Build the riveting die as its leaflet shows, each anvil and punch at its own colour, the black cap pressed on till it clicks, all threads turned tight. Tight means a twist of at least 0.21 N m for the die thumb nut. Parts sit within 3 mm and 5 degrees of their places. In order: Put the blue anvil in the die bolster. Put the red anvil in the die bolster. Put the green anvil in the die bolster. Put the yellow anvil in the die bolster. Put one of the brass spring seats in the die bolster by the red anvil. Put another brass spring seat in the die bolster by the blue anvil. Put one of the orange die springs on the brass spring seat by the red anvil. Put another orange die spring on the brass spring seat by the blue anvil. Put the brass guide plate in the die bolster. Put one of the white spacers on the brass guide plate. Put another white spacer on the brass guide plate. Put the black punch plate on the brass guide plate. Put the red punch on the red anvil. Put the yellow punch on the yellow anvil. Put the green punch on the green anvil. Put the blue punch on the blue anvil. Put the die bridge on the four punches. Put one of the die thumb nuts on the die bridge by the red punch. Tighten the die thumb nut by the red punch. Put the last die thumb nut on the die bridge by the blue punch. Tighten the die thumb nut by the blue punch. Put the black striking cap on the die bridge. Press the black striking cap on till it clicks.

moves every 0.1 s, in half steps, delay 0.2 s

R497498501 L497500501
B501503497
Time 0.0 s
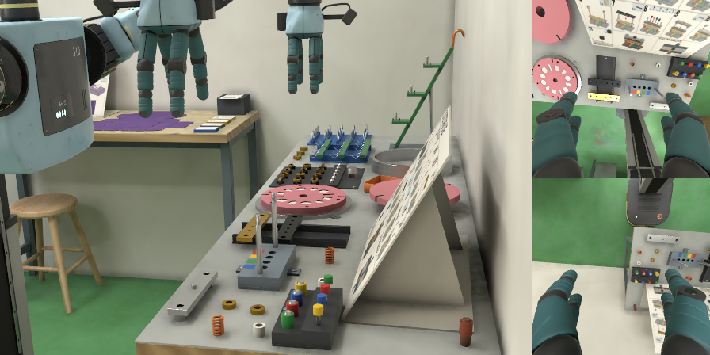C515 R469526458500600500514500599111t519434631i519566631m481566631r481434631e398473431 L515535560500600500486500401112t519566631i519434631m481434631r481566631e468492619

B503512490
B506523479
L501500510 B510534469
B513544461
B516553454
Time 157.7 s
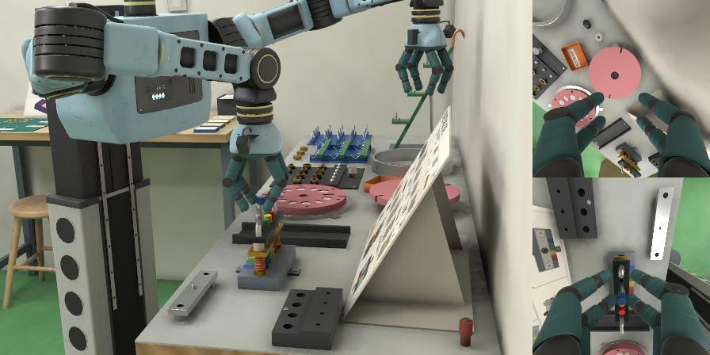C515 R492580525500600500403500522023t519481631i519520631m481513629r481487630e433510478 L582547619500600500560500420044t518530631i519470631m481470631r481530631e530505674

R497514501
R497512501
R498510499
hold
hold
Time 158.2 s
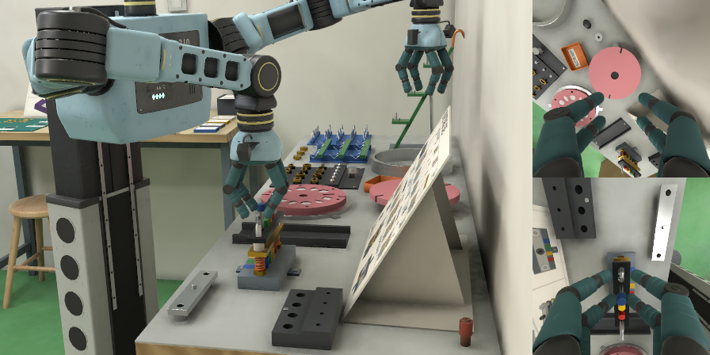C515 R492583525500600500403500522023t519481631i519520631m481513629r481487630e433511478 L582547619500600500560500420044t518530631i519470631m481470631r481530631e530505674

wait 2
R497506501
R496514499
R496522499
R496524499
R497526501
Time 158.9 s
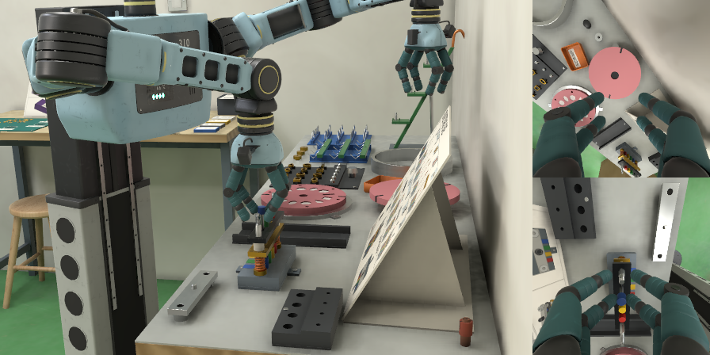C515 R492584525500600500403500522023t519481631i519520631m481513629r481487630e434512478 L582547619500600500560500420044t518530631i519470631m481470631r481530631e530505674

R497524501
R497522501
R497518501
hold
hold
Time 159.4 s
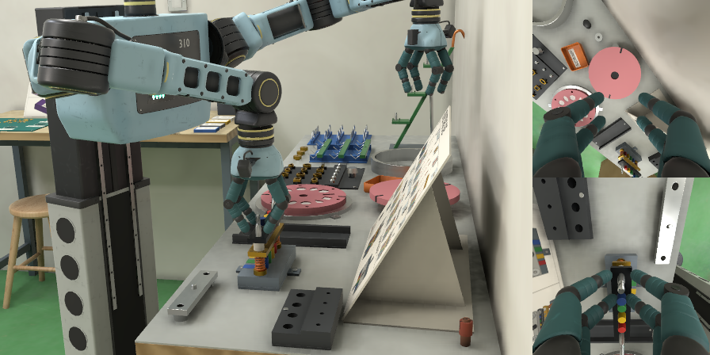C515 R492590525500600500403500523023t519481631i519520631m481513629r481487630e435515478 L582547619500600500560500420044t518530631i519470631m481470631r481530631e530505674

hold
hold
hold
Rm500496499r500504499
R498496499m500499500r500501500
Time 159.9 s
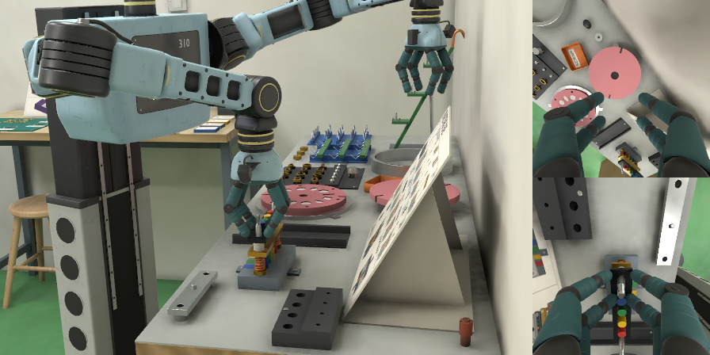C515 R492591525500600500403500522023t519481631i519520631m481513629r481487630e435515478 L582547619500600500560500420044t518530631i519470631m481470631r481530631e530505674

R498482499t500499500i500501500m500501500r500499500
R494468494t500496500i500504500m500503500r500497500
R484466473t500494500i500506500m500507500r500493500
R468476447t500483500i500517500m500520501r500479501
R434500429500502500500t500484500i500516500m500521501r500478501
R402526427i500512500e381514473
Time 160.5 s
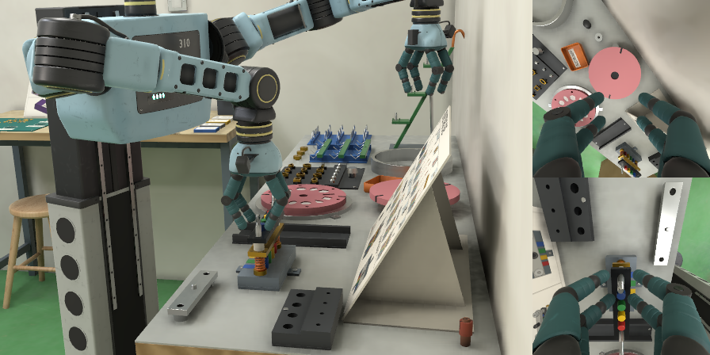C515 R491586521500600500403500522037t519473631i519527631m481521630r481479630e430513477 L582547619500600500560500420044t518530631i519470631m481470631r481530631e530505674

R383550441m500509500
R381564462
R400570481499502502500
R423570492r500499500
R452560499
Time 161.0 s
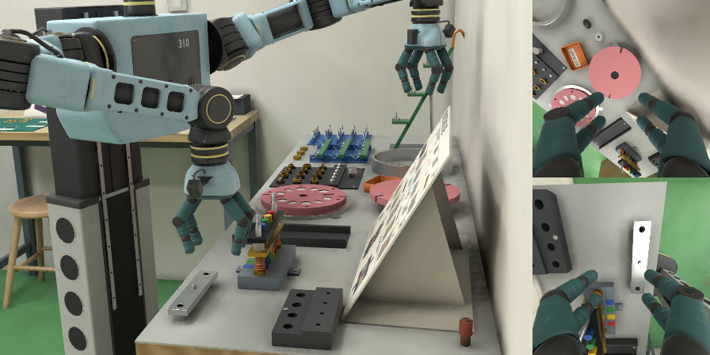C515 R470595510501600500403501523060t519462631i519538631m481538631r481462631e407518473 L582547619500600500560500420044t518530631i519470631m481470631r481530631e530505674

R474546499
R487528501
hold
hold
hold
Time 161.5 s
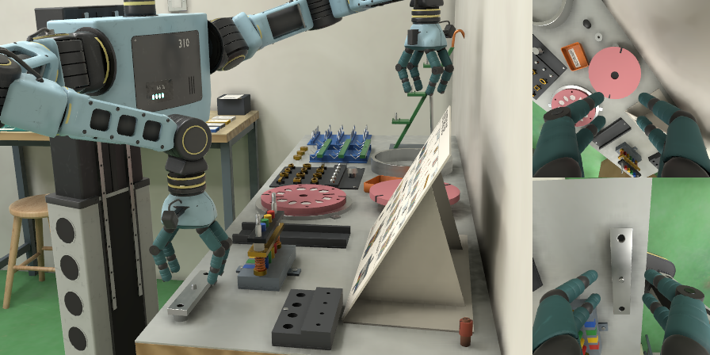C515 R464604510500600500403500524060t519462631i519538631m481538631r481462631e403522473 L582547619500600500560500420044t518530631i519470631m481470631r481530631e530505674

hold
R500518500t500512500i500488500m500488500r500512500
R500534500
R497540501t500512500i500488500m500488500r500512500
R497536501t500508500i500491500m500492500r500508500
R497526501t500507498i500491498m500491498r500509498
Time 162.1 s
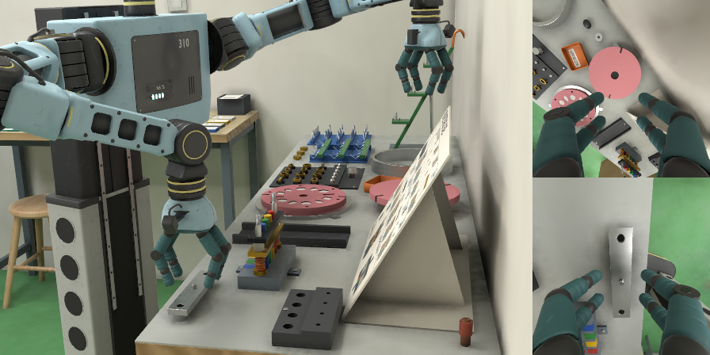C515 R465607510500600500403500524041t519472631i519529631m481529631r481471631e405523473 L582547619500600500560500420044t518530631i519470631m481470631r481530631e530505674

R497518501t500505500i500495500m500496500r500504500
Rt500503499i500495499m500496499r500505499
Rt500511497i500483495m500484495r500516495
Rt500519493i500472488m500473489r500528489
R497500501t500521491i500469485m500470486r500531486
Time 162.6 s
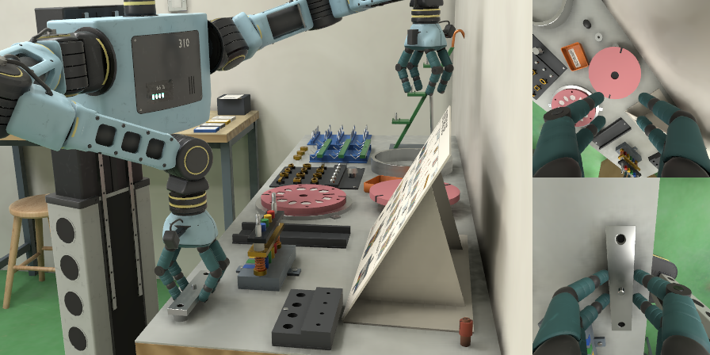C515 R464612510500600500403500524028t519478631i519522631m481522631r481478631e406525473 L582547619500600500560500420044t518530631i519470631m481470631r481530631e530505674

R497488501r500530486e498490499
R499470502t500520492r500529486e494484498
R504440505e491478499 L497498501
R511414512e497470501 Le501500498
R529392529e520462499
R547376546e552452501
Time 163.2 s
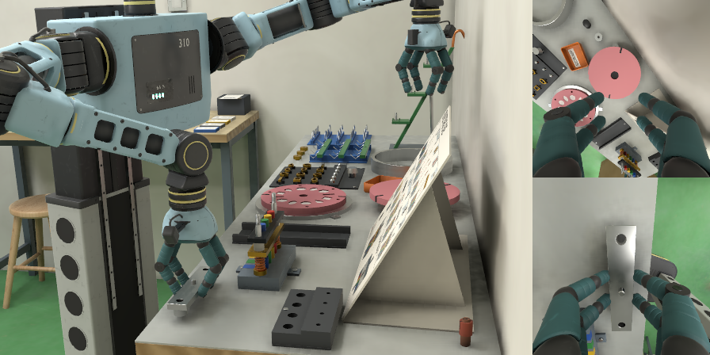C515 R465606510500600500403500524025t519479630i519521631m481521630r481479630e404522473 L582547618500600500560500420044t518530631i519470631m481470631r481530631e530505674

R569376566e594448507
R585386581500498500500e620446515
R598406592e636450526
R600424596e639456540
R593444591e628468547
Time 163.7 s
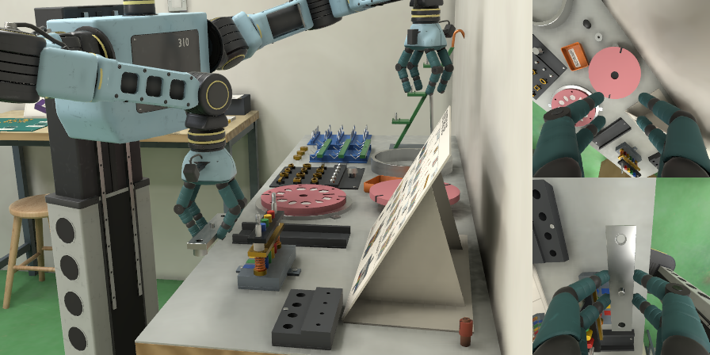C515 R477584521500600499403500524025t519479630i519521631m481521630r481479630e421512475 L582547618500600500560500420044t518530631i519470631m481470631r481530631e531504674

R579462579503498499500e606478547
R558484558e577488539
R535502538501498498500
R517508518
hold
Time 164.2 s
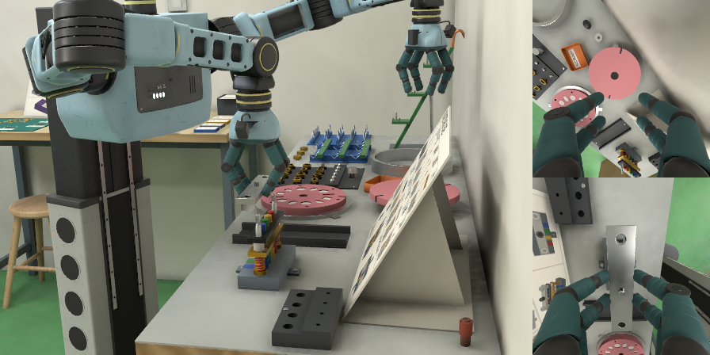C515 R493576536499600500403499523025t519479630i519521631m481521630r481479630e442507483 L582547619500600500560500420044t518530631i519470631m481470631r481530631e530505674

R501500503
hold
hold
hold
hold
R498502499
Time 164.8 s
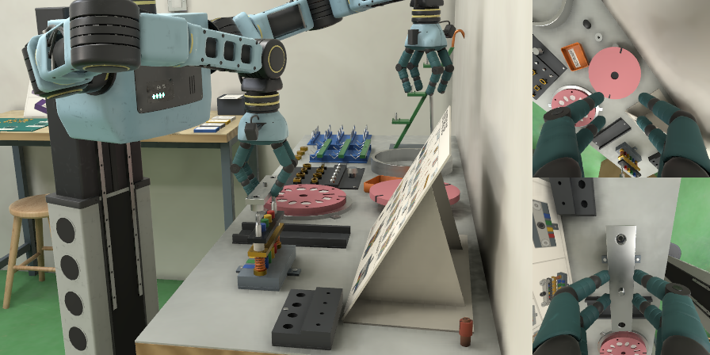C515 R495577538500600500403500522025t519479630i519521631m481521630r481479630e443508484 L582547619500600500560500420044t518530631i519470631m481470631r481530631e530505674

R498506499
R498512499
R497514501
R497520501
R497524501
R497530501
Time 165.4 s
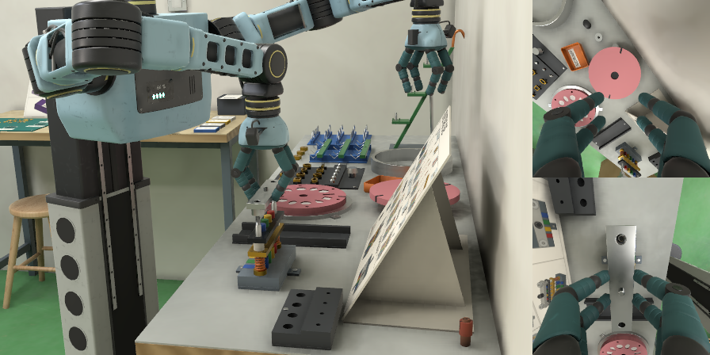C515 R495580538500600500403500522025t519479630i519521631m481521630r481479630e444509484 L582547619500600500560500420044t518530631i519470631m481470631r481530631e530505674

R497532501
R496530499
R496526499
R497520501
R497514501
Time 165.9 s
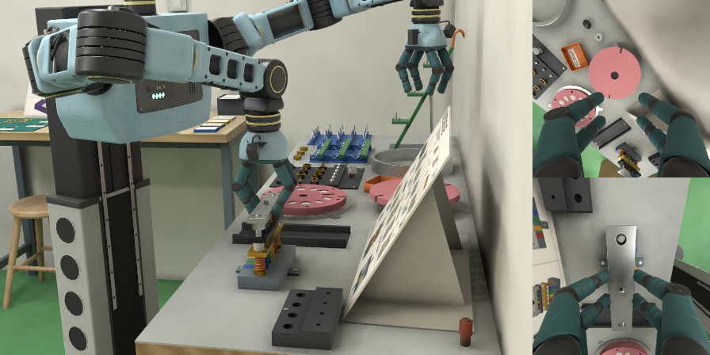C515 R495587538500600500402500522025t519479630i519521631m481521630r481479630e445512484 L582547619500600500560500420044t518530631i519470631m481470631r481530631e530505674

hold
hold
hold
R497500501t500514495i500476490m500477491r500523491 L502508511500494500500t500495500i500505500m500504500r500495500
R498496499t500505499i500492498m500492498r500508498 L508524524500488500500i500510500
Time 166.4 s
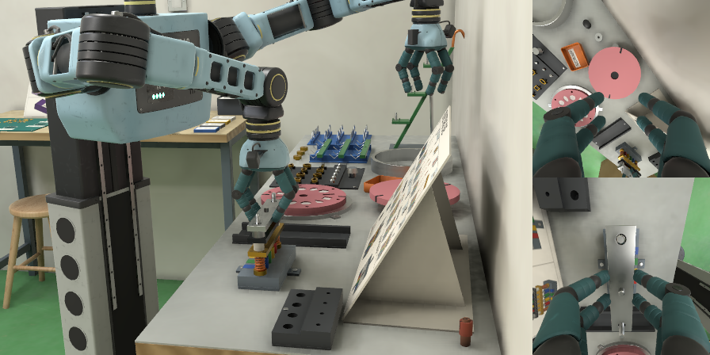C515 R495589538500600500403500522025t519479630i519521631m481521630r481479630e445513484 L582547619500600500560500420044t518530631i519470631m481470631r481530631e530505674

R497484501t500499500i500501500m500501500r500499500 L514550543500478500500t500495500i500504500m500504500r500495500e491514521
R498470496t500497500i500503500m500503500r500497500 L520576559500468500500t500495500i500504500m500504500r500495500
R492458480t500495500i500505500m500505500r500495500 L526600573500462500500t500495500i500503500m500504500r500495500
R484452456t500493500i500507500m500507500r500492500 L529614579501456498500m500504500r500496500
R473450425m500506500r500494500 L531624583501454498500t500499500i500501500m500501500r500499500
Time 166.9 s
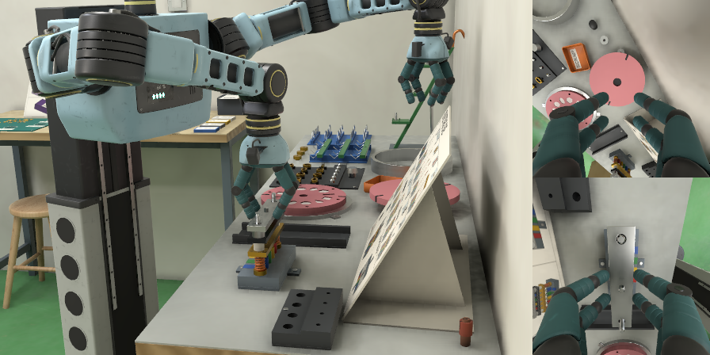C515 R495585537500600500403500522032t519476630i519524631m481524631r481476631e444512483 L586558627499600500572500431029t518522631i519477631m481476631r481523631e529509678

R466450403 L531626583501454498500t500496499i500506499m500505499r500494498
R463456393 L530628585501456498500t501500500i500501500m500502500r500499500
R465464397 L529626582499456497500t500497499i500504499m500504499r500495499
R469474410 L527620578499458497500t500502501i500498501m500500501r500501501
R475482423e441498487 L524610569499464497500
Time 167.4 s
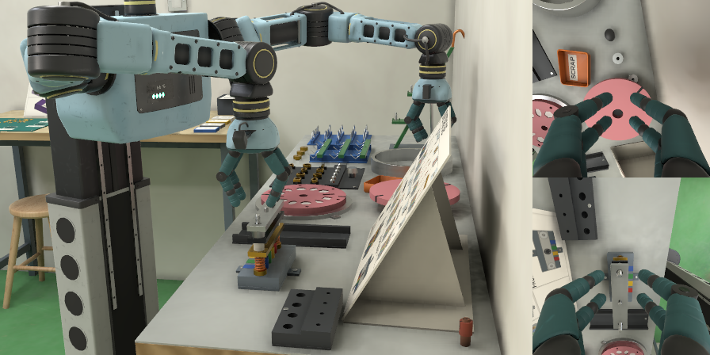C515 R490576520501600500403501522043t519470630i519530631m481530631r481470631e427510476 L593584644499600500590501456022t519519631i519481630m481480630r481519631e527517682

R480492443 L520592557501470498500
R485500461t500499501 L516576544501476498500i500499500
R489504476 L511558531502484497500r500501500
L506542516
L500524507499496497500
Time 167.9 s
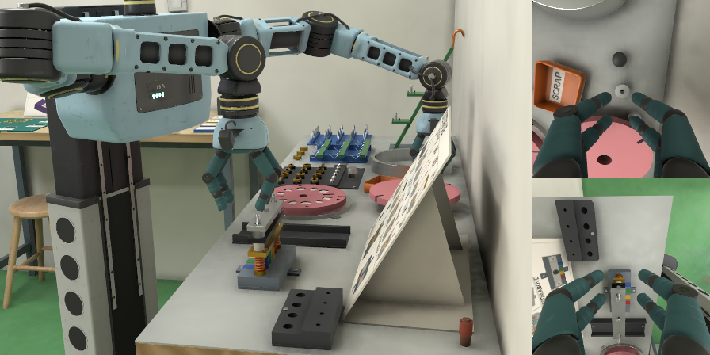C515 R487574508500600500403500522044t519470631i519530631m481530631r481470631e418510475 L597603655499600500597501476025t519521631i519479631m481479631r481520631e529521680

L499510502
hold
hold
hold
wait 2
L497496498
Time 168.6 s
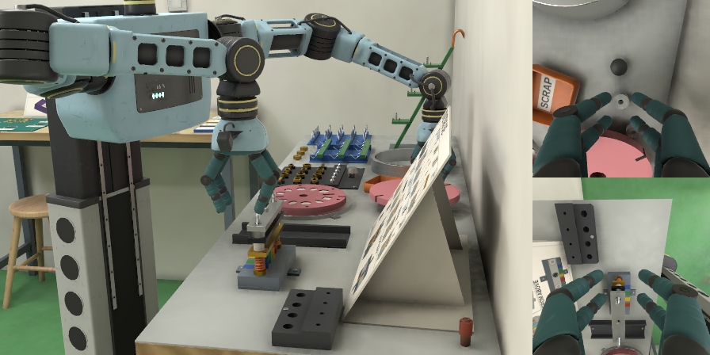C515 R486574508500600500403500522044t519469631i519530631m481530631r481470631e418510474 L597606656500600500597500477025t519521631i519479631m481479631r481520631e530522679

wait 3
L497514498t500494500i500505500m500505500r500495500
L497530498e505516489
L495538497t500494500m500505500r500495500e509522487
L495536497t500494500i500505500m500505500r500495500
L497524498t500494500i500505500m500505500r500495500
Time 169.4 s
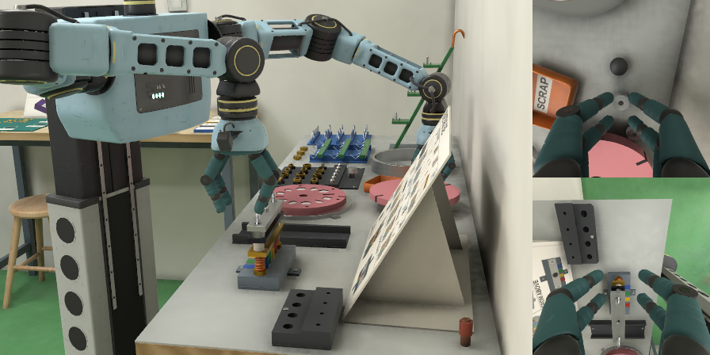C515 R486574508500600500403500522044t519469631i519530631m481530631r481470631e418510474 L597610656500600500597500477015t519515631i519484631m481484631r481516631e530524678

L497516501t500494500i500505500m500505500r500495500
Lt500494500i500505500m500505500r500495500
Lt500494499i500505500m500505500r500495500
Li500505500m500505500r500495500
Lt500500499i500505500m500501500r500500499
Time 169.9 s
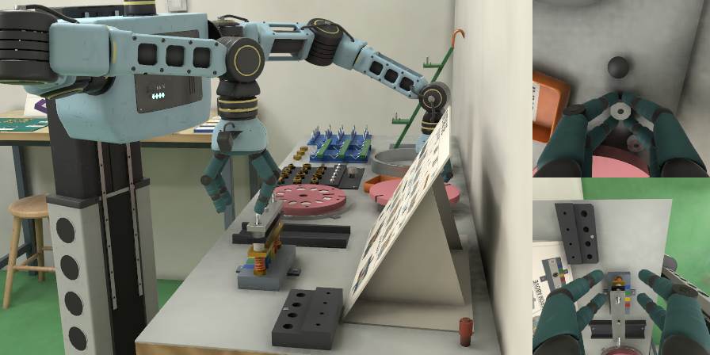C515 R486574508500600500403500522044t519469631i519530631m481530631r481470631e418510474 L597613656500600500597500477001t519507632i519490631m481490631r481510631e531525677

Lt500498499i500502499m500502499r500498499
L496496499t500495498i500507497m500507497r500493497
L497484498t500492497i500510495m500511495r500489495
L495466497
L489440491500498500500r500491496
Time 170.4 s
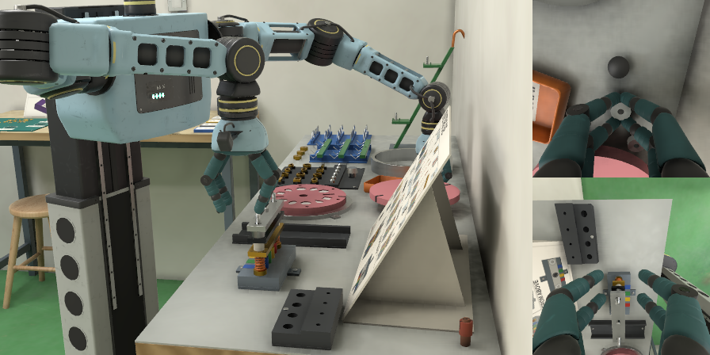C515 R486574508500600500403500522044t519469631i519530631m481530631r481470631e418510474 L597613656500600500597500477000t519505631i519492631m481493631r481506630e531525678

L479420481500494500500
L459402461500490500500
L437396439500486500500
L416402417502480501500
L402414401502476501500
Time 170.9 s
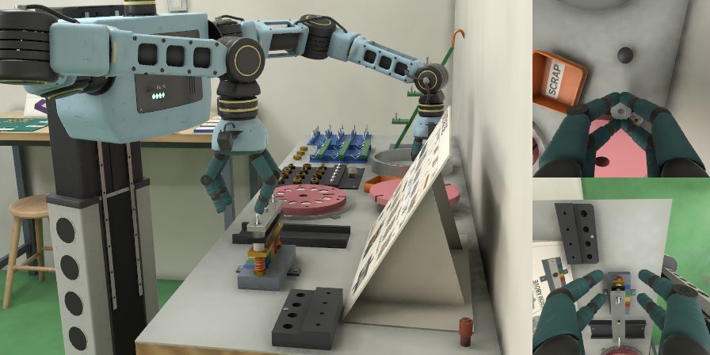C515 R486574508500600500403500522044t519469631i519530631m481530631r481470631e418510474 L592598650500600500598500482000t519504631i519492631m481497629r481503629e526521684

L394430393501474503500
L388440387499474502500
L384450386499474502500
L382458385499472502500e516482479
L380464384499472502500e528476466
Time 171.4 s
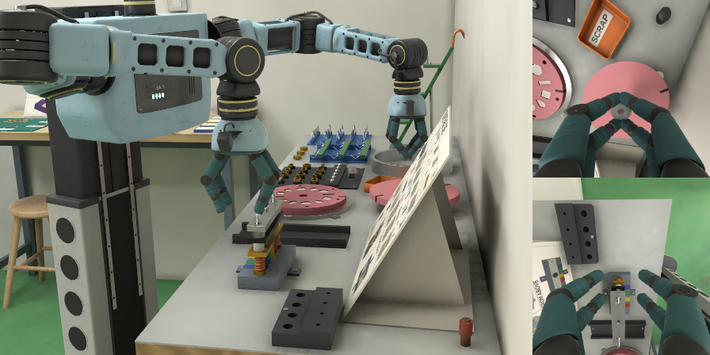C515 R486574508500600500403500522044t519469631i519530631m481530631r481470631e418510474 L572584629501600500600499499000t519503630i519494630m481497629r481503629e523520688

L380470381499472502500e537470452
L380476381498472503500
L380480381498472503500
L377482382499472504500
L377484382501472503500e551460392
